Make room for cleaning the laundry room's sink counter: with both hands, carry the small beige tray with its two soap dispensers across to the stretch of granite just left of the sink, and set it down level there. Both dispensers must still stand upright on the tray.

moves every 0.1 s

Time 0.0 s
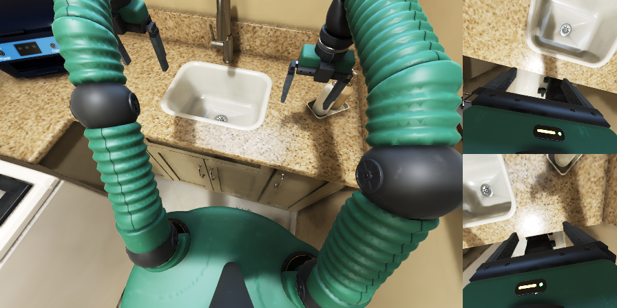C563 R554598342500600500597500477110e552548265 L438586367500600500597500477110e448557300

R501499499 L501499498
B502500494
B506499479
B510498464
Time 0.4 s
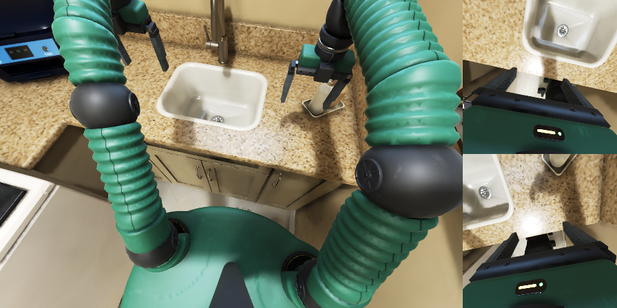C563 R554598342501600500597499477110e552548267 L438586367501600500597499477110e448557299

B512498460
B510498467
B505499484
L498497496
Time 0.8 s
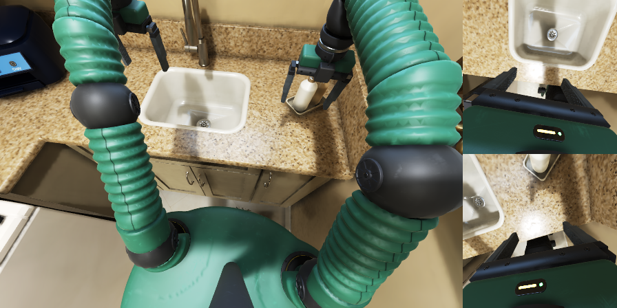C563 R554599342500600499597500477110e550548265 L438587367500600499597500477110e447556299

R496496495 L496497495
hold
hold
hold
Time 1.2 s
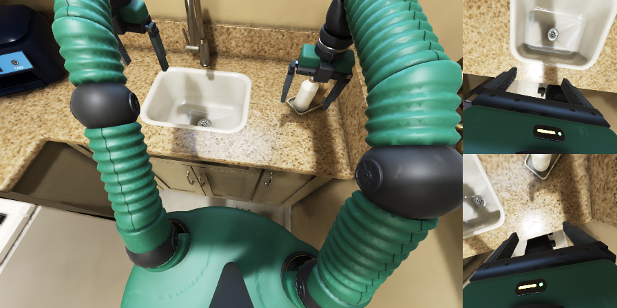C563 R554598342500600500597500477110e552548265 L438586367500600500597500477110e448557300

hold
hold
hold
hold
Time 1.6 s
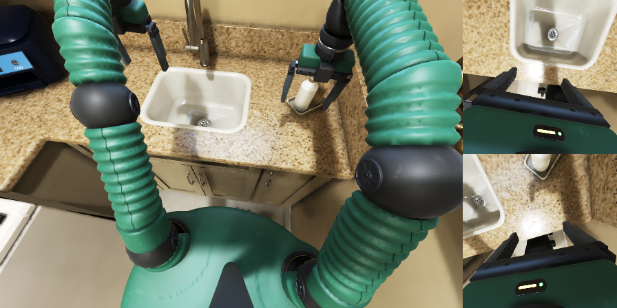C563 R554598342500600500597500477110e552548266 L438586367500600500597500477110e448557300

hold
R503501499500500500497 L508502499
R506503500501501500500 L517505499501501499500
R511506502502502500495 L529509499502502499500
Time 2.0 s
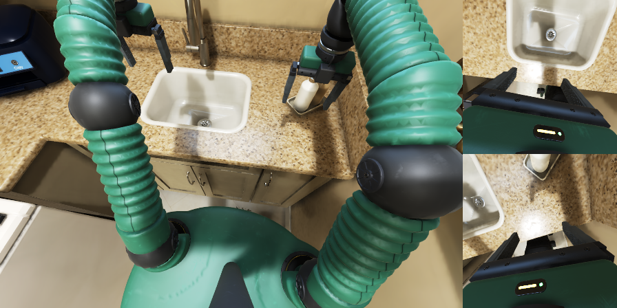C563 R555599342500600500597500477102e552548265 L442588367501600500597499477110e450555298

R514508503503503500487 L539513499503503499500
R517511504503504501500 L547517500503503498500
R519513505504505501492 L552519501504504497500
R519514506505506500500 L554520502505505496500
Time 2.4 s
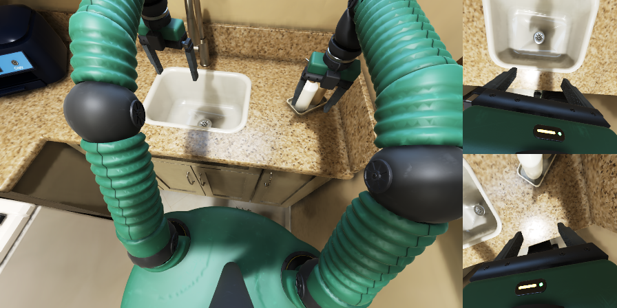C563 R561604345499600504596502472086e554547264 L458595368503600504596498473110e456549290

R519513506505506500491 L555520502505506496500
R519513506505507500500 L555520502506506495500
R519514507506508500490 L555520502506506495500
R518514507507509500500 L555520502507507494500
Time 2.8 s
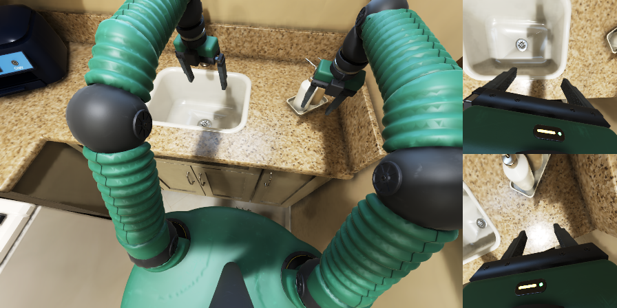C563 R570611348500599512592505461067e555547263 L484606370511599512593494463110e460547285

R518514507508509501490 L554521503508508494500
R518514508508510501500 L554520503509509494500
R519514508508511500489 L554520504509509493500
R519515509509511500500 L554520504509510492500
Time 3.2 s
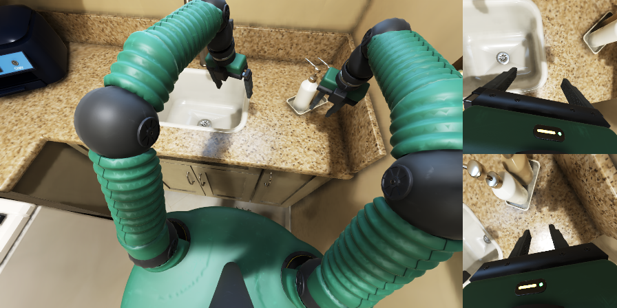C563 R577618352502597523585510448046e556546261 L506615372521595521587492451110e464546284

R518515510510512500487 L555521505510511492500
R518515510511513501500 L554521505511512492500
R518515510511514501486 L554521505512512491500
R518516511511515501500 L553520506512513490500
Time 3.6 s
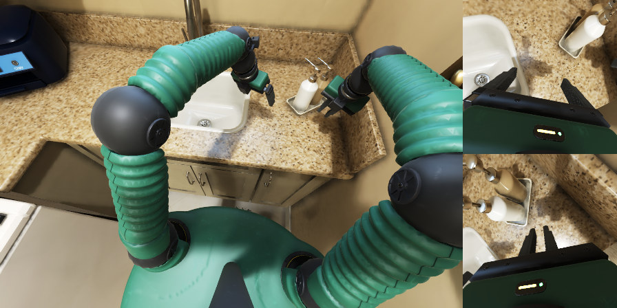C563 R585625357506593536574520435019e557545259 L529624374536588530576491436110e467548285

R517516511512515500500 L551519506513513490500
R517516511512515500500 L547519507513513490500
R515515511512516500500 L544518506512513490500
R514515512511515501500 L540517507512513490500
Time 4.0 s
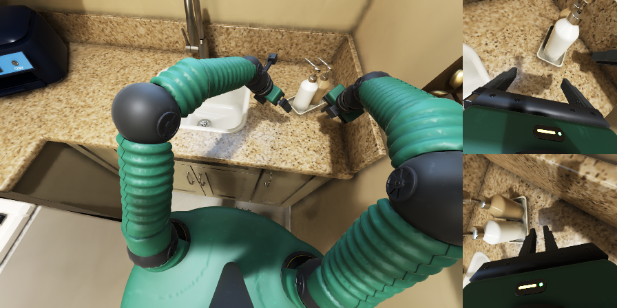C563 R591632361514587547560531426019e556545259 L547632376551579535563493423110e469552292

R512514512511514501500 L535515507512512491500
R510513511510512500500 L527513507510510492500
R507511509508510500500 L521510506508508493500
R504508506505507500500 L513506506506506495500
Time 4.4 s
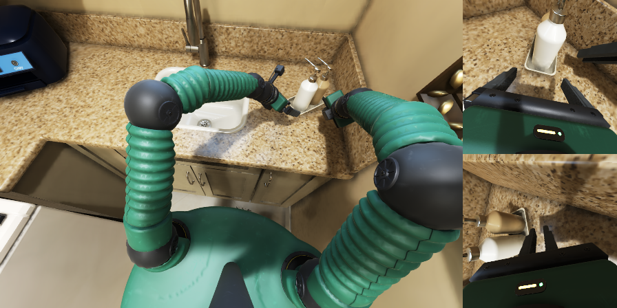C563 R596638366522580555546542421019e555547263 L559638378564568536551498414110e466559302

R502505504503504500500 L507503504504504497500
R501502502 L503500502
R500499500 L500498500501500499500
hold
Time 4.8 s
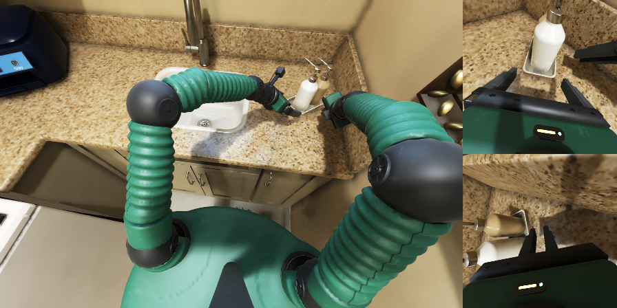C563 R597640367524579557543544421019e555548264 L562640379567565537548500412110e465562305

hold
hold
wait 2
R499497498 L499498499
hold
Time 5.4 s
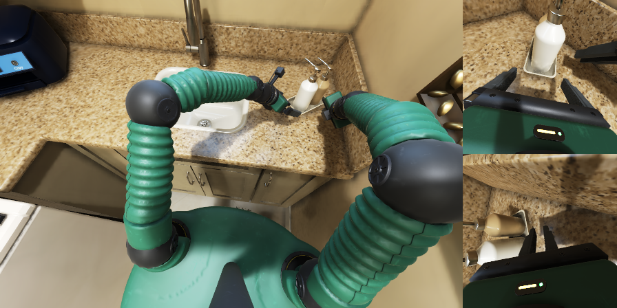C563 R597639367524579557543544421019e555547264 L561639379567564537548500412110e465562305

hold
L499498499
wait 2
L504499501
L509501504501500499500
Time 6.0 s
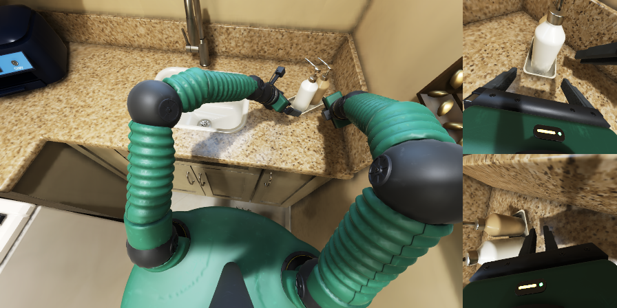C563 R597639367524579557543544421019e555547264 L563639380567564537548500412110e465562305

L517504508501500498500
L523507511502500497500
L526508512502500496500
R500499499 L524508512502499496500
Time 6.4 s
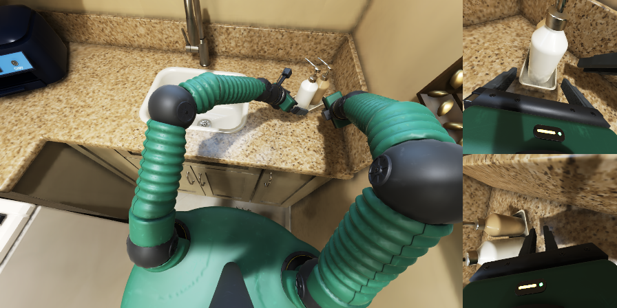C563 R597639367524579557543544421019e555547264 L572643385570561538548500412110e470568309

L522507511
R499499499 L519507510
L516506508501500499500
R499499499500499500500 L513505506
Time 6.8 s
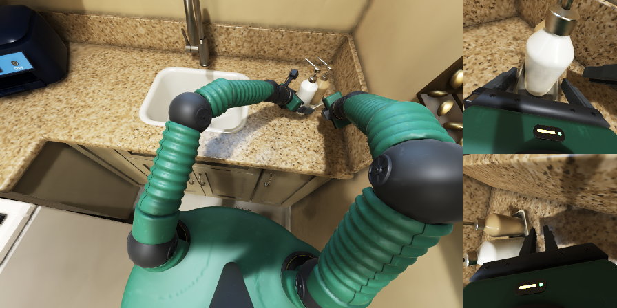C563 R597640367524579557543544421019e555547264 L580646389571559539548500412110e478576312

L510504505
L508503503
L505502502
R500498499 L502500502
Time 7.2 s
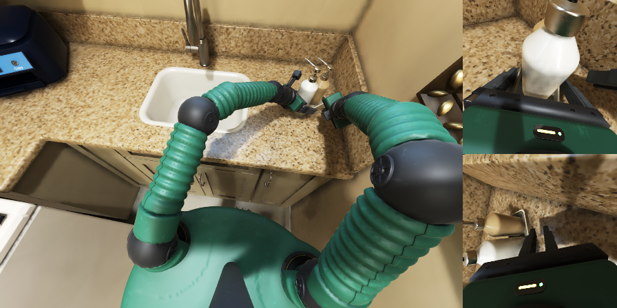C563 R597640367523579557544544421019e555547264 L583648391571559539548500412110e481580313

L500499501
hold
hold
L499499499500500500468
hold
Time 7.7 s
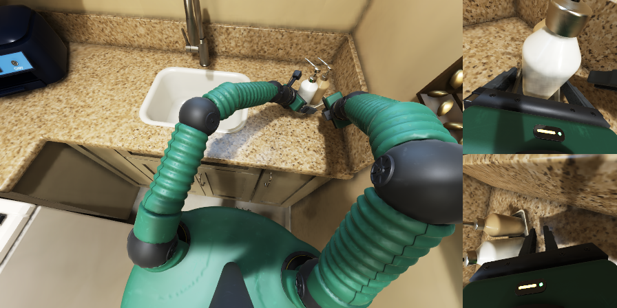C563 R597640367523579557544544421019e555547264 L583648391571559539548500412110e482580313

hold
hold
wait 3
L497499498
L494499497
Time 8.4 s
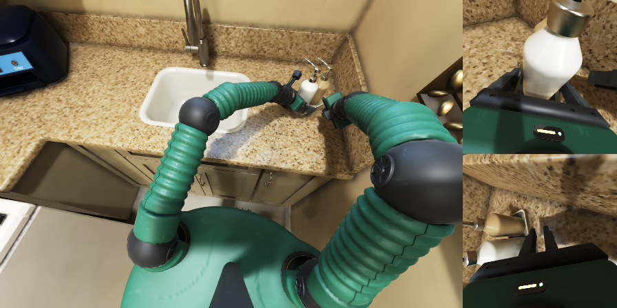C563 R597640367523579557544544421019e555547264 L583649391571559539548500412099e482580313

L489499496
L483499495
L476499495
R497498501 L471499495
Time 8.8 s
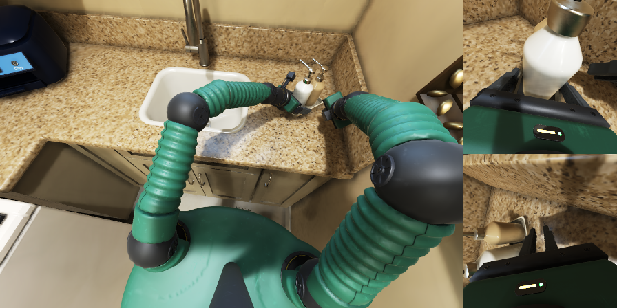C563 R597640367523579557544544421019e555547264 L578649390571559539548500413099e475577314

R493499507 L468499495
R489501515 L468499495
R486503522 L475498496
R485504525 L484498497
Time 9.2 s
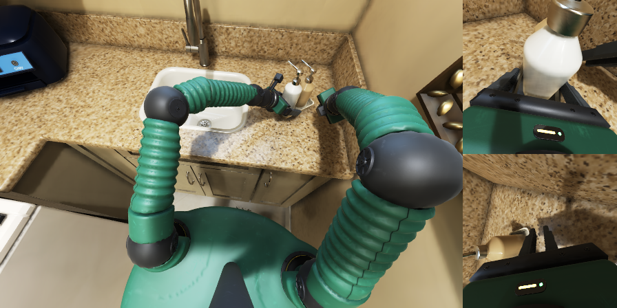C563 R593641374523579557544544421019e554550269 L566648387571558539548500412099e465574315

R486505524 L492498498
R489506521
R491507517
R492507514
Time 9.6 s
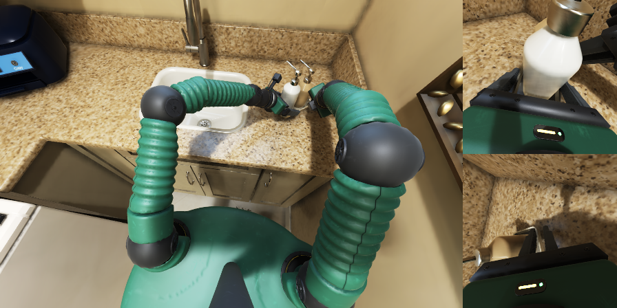C563 R589645383523579557544543421019e551555276 L565648387571558539548500412099e463573314

R495507511
R497506508
R498504504
R498502502
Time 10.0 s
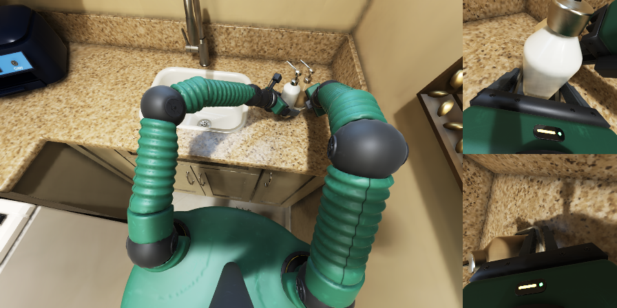C563 R588648386523579557543544421019e550558280 L565648387571558539548500412099e463573314

hold
hold
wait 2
R499498499501500500481
hold
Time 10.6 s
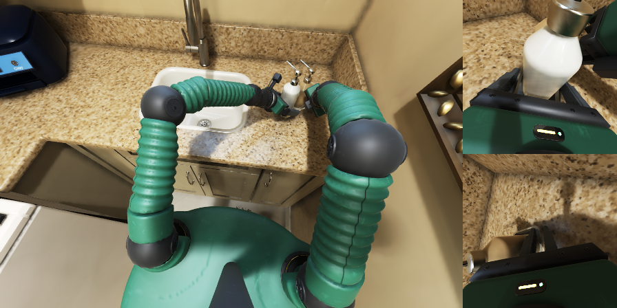C563 R588648386523579557544544421011e550558280 L565649387571559539548500412099e463573314

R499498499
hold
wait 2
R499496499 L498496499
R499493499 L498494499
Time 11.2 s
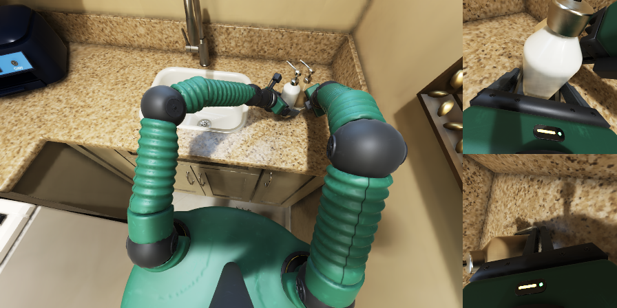C563 R588648386524579557544544421009e550558280 L565649387571559539548500412099e463573314

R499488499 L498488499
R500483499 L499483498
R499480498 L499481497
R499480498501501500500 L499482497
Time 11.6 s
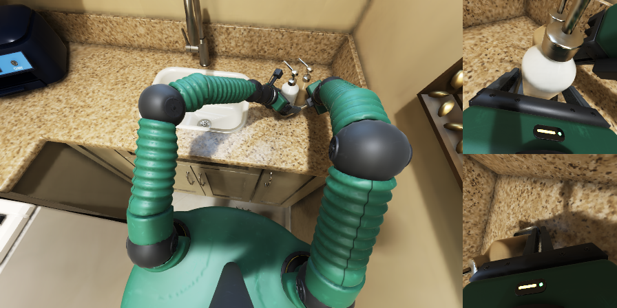C563 R588644386523579557544543421008e550557278 L565644387571559539548500412101e464570312

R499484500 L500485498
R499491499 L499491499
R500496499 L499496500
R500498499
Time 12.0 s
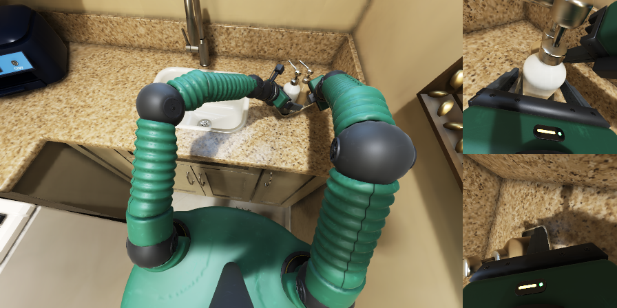C563 R588639386524579557543544421000e550556277 L565640387571559539548500412102e465568311

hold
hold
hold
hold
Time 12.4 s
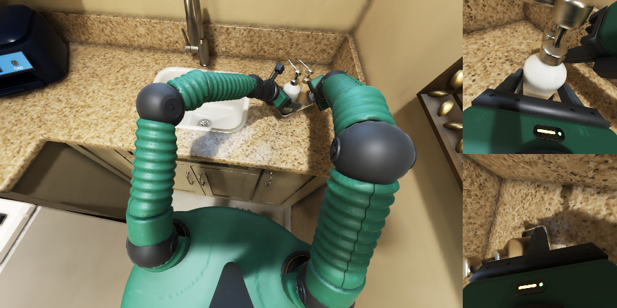C563 R588639386524579557543544421000e550556277 L565640387571559539548500412078e464568311

R503499494500500500518 L500498499500500500532
R506501488 L500499499
R506505486500502500500 L500501499500501500500
R503510489500503500500 L501505500500502500500
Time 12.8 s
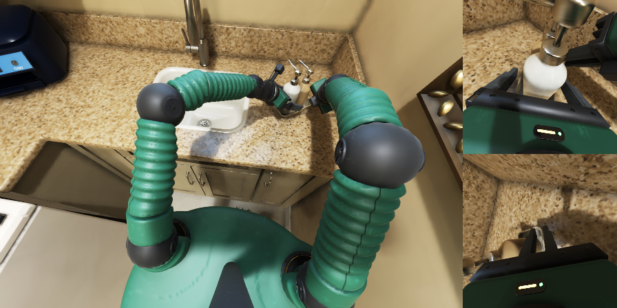C563 R590640383524579557543544421018e550555276 L565640387571559539548500412110e464569311

R499513499 L501510501500502500500
R496513508 L501515501
R496511510 L500514500500501499500
R497508507 L500512499
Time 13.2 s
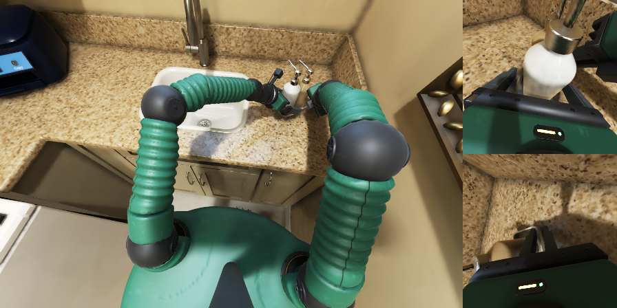C563 R589646384525579556541544420018e549557279 L566646388572559537546500411110e464573314

R498504503 L499507499
R498502502 L500504498
hold
hold
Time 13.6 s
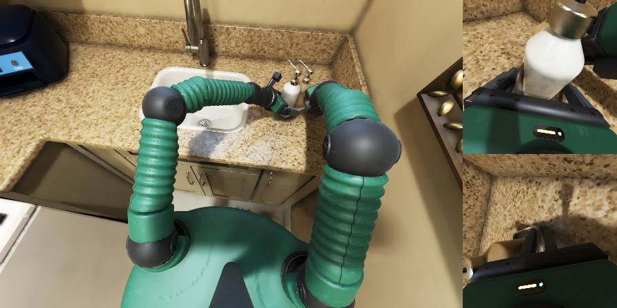C563 R589648386525579556541544420018e549559281 L566649388572559537546499411110e463575316

hold
R500499499500500500482 L499499499501500500468
hold
hold
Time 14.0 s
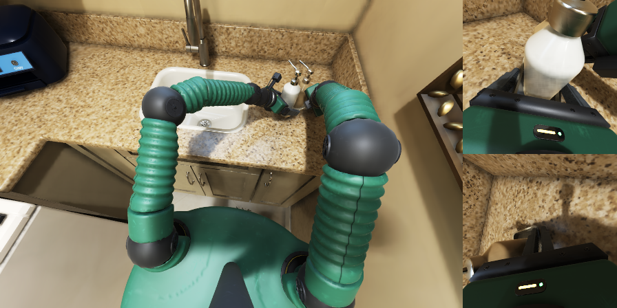C563 R589648386525579556542544420009e549559281 L566649388572558537546500411100e463575316

R500499498 L500498499
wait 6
L501497499
hold
hold
R500497498 L501495499
R500494498 L501493499
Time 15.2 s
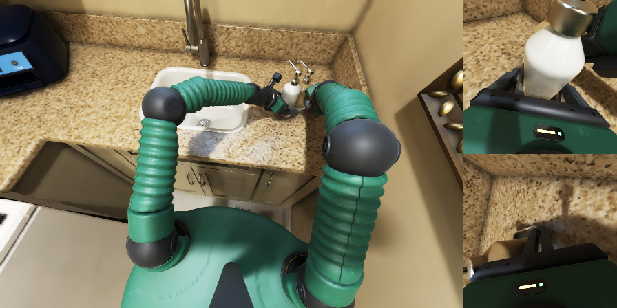C563 R589648386526579556542543420009e549559280 L566649388572558537545500411100e463575315

R500489498 L500488499
R499484499 L500482499500499500500
R498480498 L499479498
R498480498 L499479498
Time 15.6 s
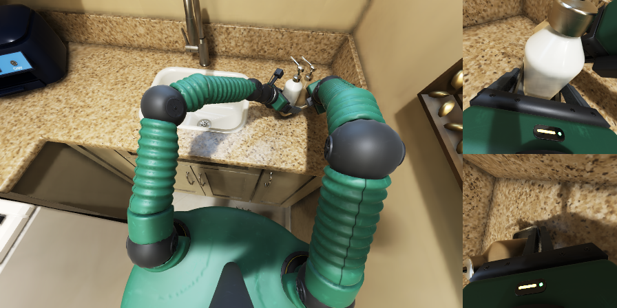C563 R589644385526579555541543420008e549558279 L566644387572559537545501411100e464572313

R498484499 L499483499
R499489499 L499486499
R499493499
hold
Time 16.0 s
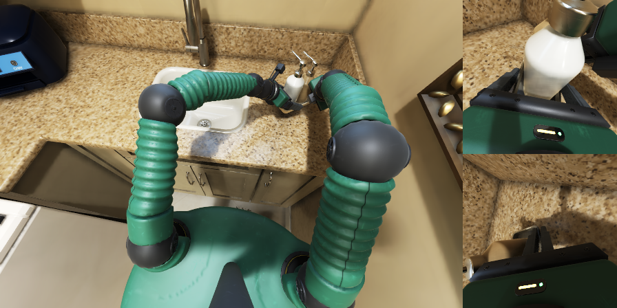C563 R589640386525579556542543420008e549556277 L566640387572559537545501411100e464570311

L499495498
hold
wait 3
R498497497
hold
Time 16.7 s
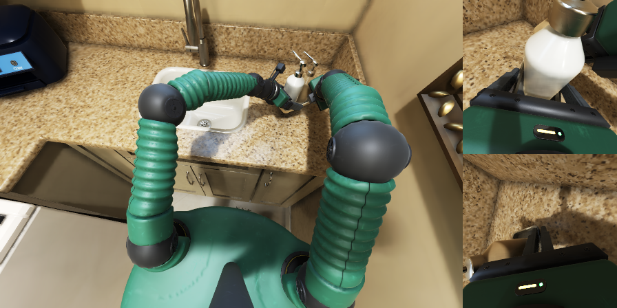C563 R589640386526579556541543420008e549556277 L566640387572559537545501411100e464570311

R498497497
hold
hold
B499500500
B493503504
